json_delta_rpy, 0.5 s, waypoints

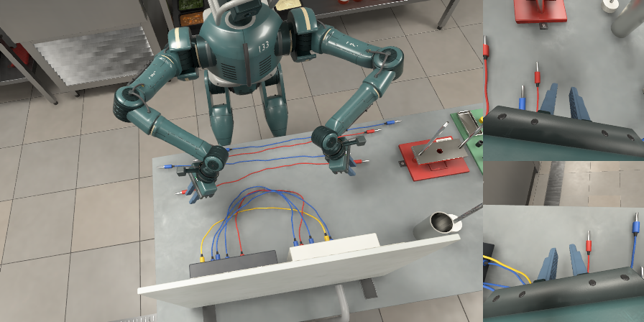R 516 -260 85, 18 -55 -81, -95 -30 0, 24. L 505 297 71, 20 53 -82, 93 -35 0, 24. Base. Camera 949 -76 1125, -46 0 -89, 15 99 -7

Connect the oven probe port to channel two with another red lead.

{"right": {"position": {"x": -52.7, "y": -16.4, "z": -30.6}, "rotation": {"roll": 0.0, "pitch": 0.2, "yaw": -17.8}}, "left": {"position": {"x": -53.3, "y": 31.5, "z": -17.0}, "rotation": {"roll": 0.5, "pitch": 0.3, "yaw": 17.1}}, "base": {"forward": 0.0, "left": 0.1, "turn_left": 0.0}}
